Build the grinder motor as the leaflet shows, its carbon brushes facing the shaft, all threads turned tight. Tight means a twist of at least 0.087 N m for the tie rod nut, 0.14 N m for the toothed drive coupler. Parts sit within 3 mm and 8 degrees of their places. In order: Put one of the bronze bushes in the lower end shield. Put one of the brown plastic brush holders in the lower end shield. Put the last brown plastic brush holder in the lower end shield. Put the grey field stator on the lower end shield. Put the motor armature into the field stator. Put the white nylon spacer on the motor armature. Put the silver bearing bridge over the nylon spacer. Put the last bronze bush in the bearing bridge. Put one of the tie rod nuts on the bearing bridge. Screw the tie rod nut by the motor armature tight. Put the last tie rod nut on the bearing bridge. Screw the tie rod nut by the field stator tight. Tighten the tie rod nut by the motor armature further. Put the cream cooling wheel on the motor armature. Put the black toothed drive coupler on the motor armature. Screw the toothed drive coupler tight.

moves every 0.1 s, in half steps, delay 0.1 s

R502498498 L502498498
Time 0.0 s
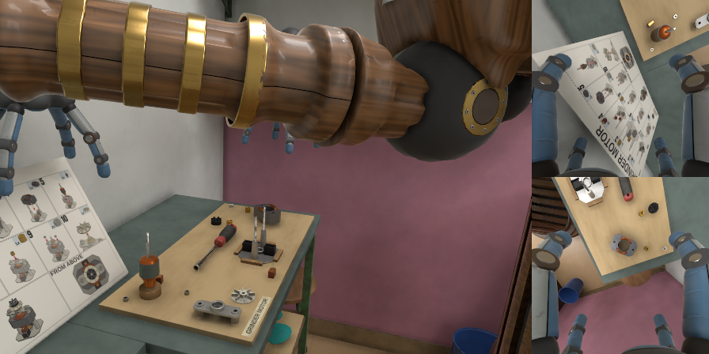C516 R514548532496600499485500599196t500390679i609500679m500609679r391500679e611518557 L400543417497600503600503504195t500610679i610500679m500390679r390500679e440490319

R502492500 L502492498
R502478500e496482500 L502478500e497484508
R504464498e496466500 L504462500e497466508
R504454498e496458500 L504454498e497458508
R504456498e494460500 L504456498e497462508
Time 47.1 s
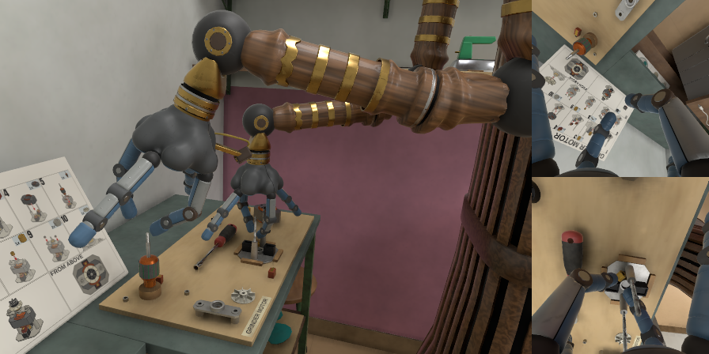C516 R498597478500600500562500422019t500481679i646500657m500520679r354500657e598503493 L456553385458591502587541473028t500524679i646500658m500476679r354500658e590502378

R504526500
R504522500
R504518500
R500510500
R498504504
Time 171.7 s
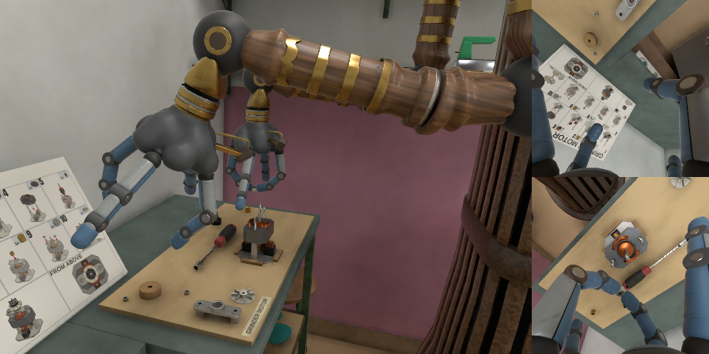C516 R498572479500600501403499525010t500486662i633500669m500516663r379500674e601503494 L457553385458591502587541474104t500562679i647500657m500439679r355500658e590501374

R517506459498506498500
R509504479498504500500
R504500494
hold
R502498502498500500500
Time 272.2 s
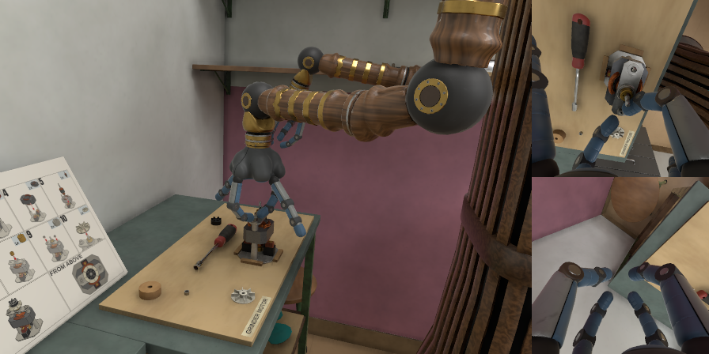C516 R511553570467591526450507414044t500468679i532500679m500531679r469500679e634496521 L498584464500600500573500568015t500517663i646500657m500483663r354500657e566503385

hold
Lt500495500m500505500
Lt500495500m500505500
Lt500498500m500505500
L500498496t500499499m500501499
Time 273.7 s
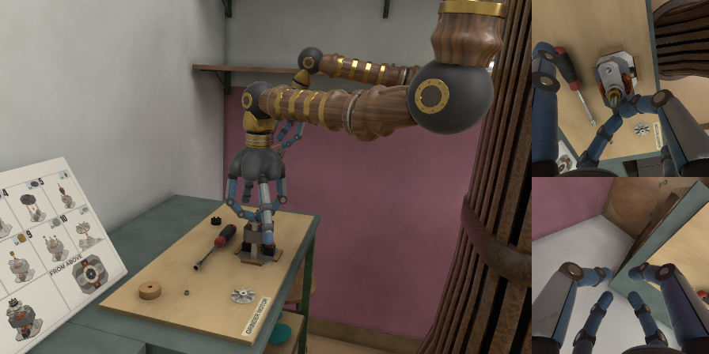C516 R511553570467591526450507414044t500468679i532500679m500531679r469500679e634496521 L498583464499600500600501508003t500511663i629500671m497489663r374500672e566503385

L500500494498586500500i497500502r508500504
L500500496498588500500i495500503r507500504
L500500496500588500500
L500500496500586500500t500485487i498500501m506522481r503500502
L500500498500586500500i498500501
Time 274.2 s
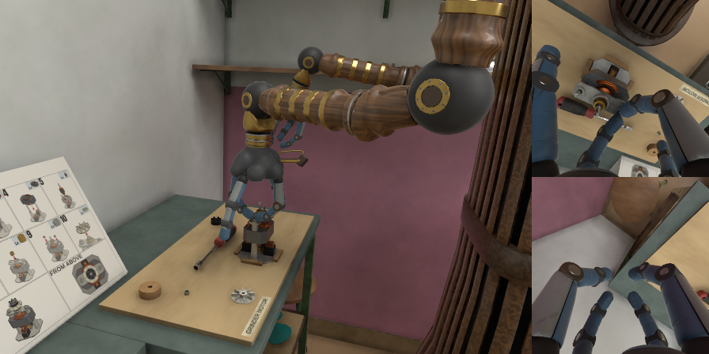C516 R511553570467591526450507414044t500468679i532500679m500531679r469500679e634496521 L497583463499600500574500433004t500511664i624500674m496488664r384500677e566503385

L502500498500586500500
L502500498500572500500
L502500498500546500500i498500501m507521481
L502500498500526500500
L502500498500516500500
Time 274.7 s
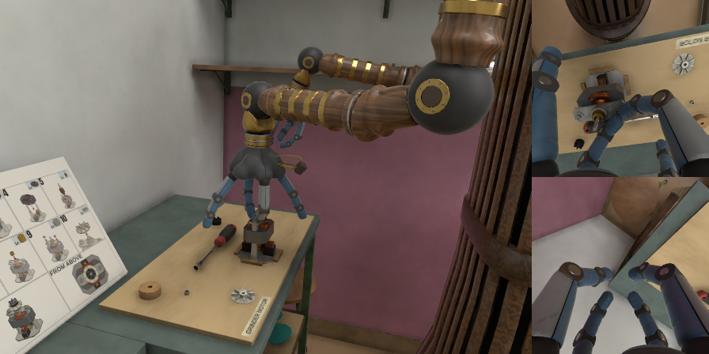C516 R511553570467591526450507414044t500468679i532500679m500531679r469500679e634496521 L497583464500600500527500404003t500511664i622500675m495488664r384500677e566503385

L502500498500510500500
Lt499486487i498500500m510521481
hold
Lt499486487i498500501
Lt499486487i496500502
Lt499486487
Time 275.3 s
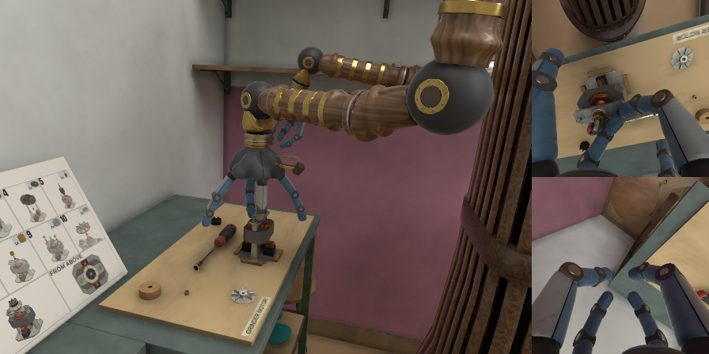C516 R511553570467591526450507414044t500468679i532500679m500531679r469500679e634496521 L497583464500600500523500403003t500511664i619500676m495488663r384500677e566503385

Lt499486487m511521481
Lt499486487
Lt498486487
Lt498486487
Lt498486487m511521481
Lt498486487
Lt498486487m512521481
Lt498486487
Lt498486487
L504500498500502500500t498486487
Lt498486487
Lt498486487m512521481
Lt498486487
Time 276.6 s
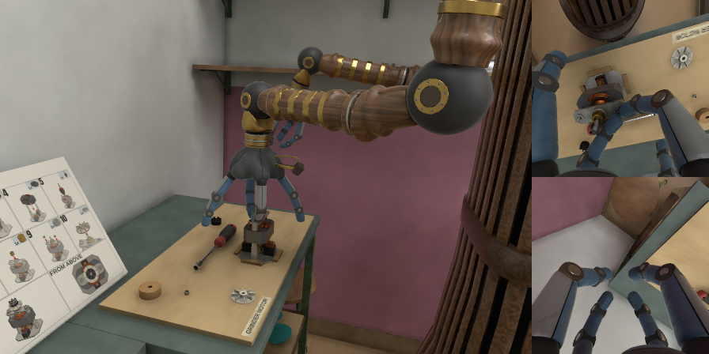C516 R511553570467591526450507414044t500468679i532500679m500531679r469500679e634496521 L497583463499600500522500403003t500511664i616500677m497488664r384500677e566503385

L504500498500496500500t499492494m504512491
L504500498500492500500t500500499m499500500
L504500498500470500500t500501500m500499500
L504500498500436500500t500502500m500498500
L502500498500412500500t500503500m500497500
L500498498502406500500t500504500i505500497m500495500r494500497
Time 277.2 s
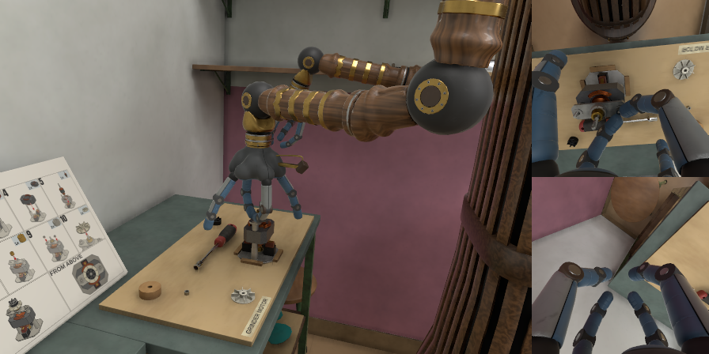C516 R511553570467591526450507414044t500468679i532500679m500531679r469500679e634496521 L498584464500600500554500416006t500513664i616500677m497487663r384500677e566503385

L500498498502406502500t500504500i517500491m502495500r483500491
L500498496500406500500i517500490m503497500r478500486
L502500496500426500500i516500489r481500487
L502500498502466500500t500500499i514500489r487500490
Li511500492r492500493
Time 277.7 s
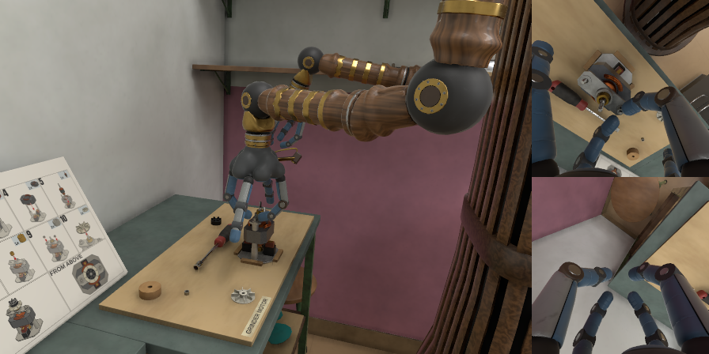C516 R511553570467591526450507414044t500468679i532500679m500531679r469500679e634496521 L498584464499600500598500479015t500517664i635500666m499483663r361500663e566503385

L500498498500500500500r495500496
Li504500497
hold
Lt500495500m501506499
L502498496
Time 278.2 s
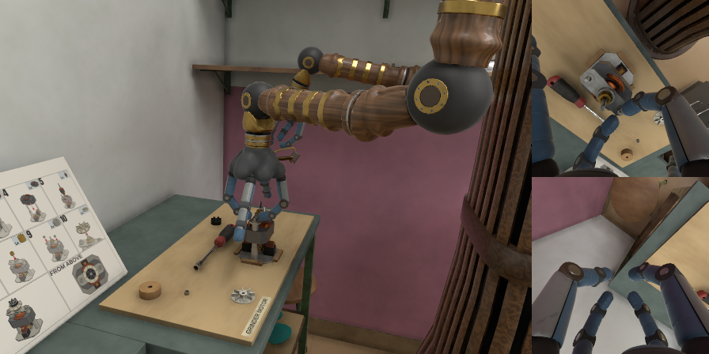C516 R511553570467591526450507414044t500468679i532500679m500531679r469500679e634496521 L497584464500600500598500479012t500516663i646500657m500484663r354500658e566503385

Lt500495500m500506499
Lt500499500m500505500
Lt500501500m500505500
L500500498t500497498i499500501m500504497
Lt500491493i496500503m500511490r505500504
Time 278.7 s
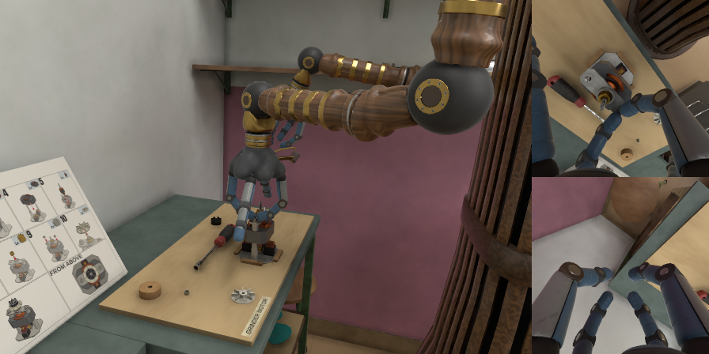C516 R511553570467591526450507414044t500468679i532500679m500531679r469500679e634496521 L497583464500600500598500479004t500513664i646500658m500490664r354500658e566503385

Lt500486489i492500506m500517483r507500506
L502500498500516500500t500485488i492500506m500520481r508500506
L500500498500544500500t500485488i492500506m500521481r508500506
L500500498500564500500i492500506r508500506
L500500496500570500500i492500505r508500505
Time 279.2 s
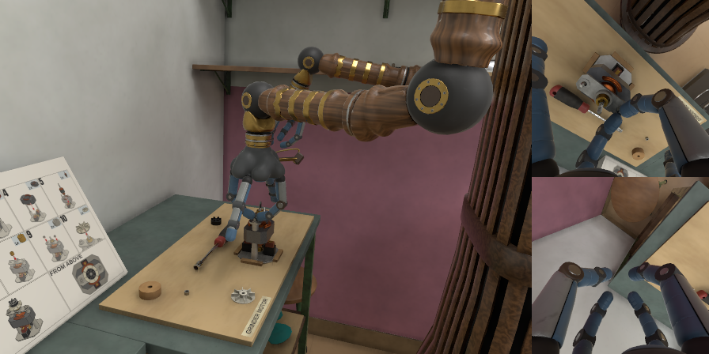C516 R511553570467591526450507414044t500468679i532500679m500531679r469500679e634496521 L498583464500600500585500447004t500512663i633500667m497489663r367500668e566503385

L500500496500570500500i492500505m504522481r508500505
L500500496500570500500i492500505r508500505
L500500496500570500500i492500505r508500505
L500500496500570500500i491500505r509500505
L502498498500558500500
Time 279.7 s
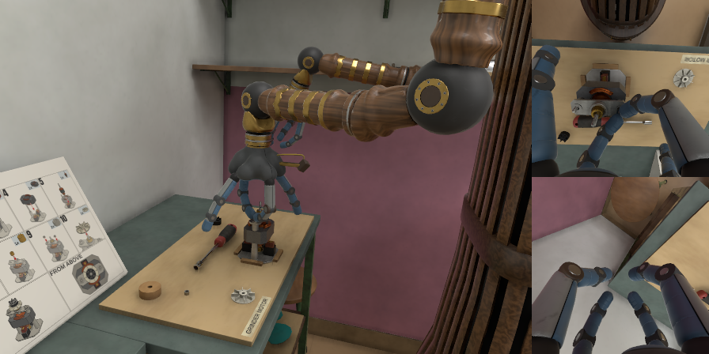C516 R511553570467591526450507414044t500468679i532500679m500531679r469500679e634496521 L497583464500600500539500408003t500512663i622500674m496489663r378500675e566503385

L502500498500540500500i494500502m506522481r504500502
L502500496500526500500i496500502m507522480r503500501
L502500496500516500500
L502500498500510500500
Lt499486489m508522480r501500500
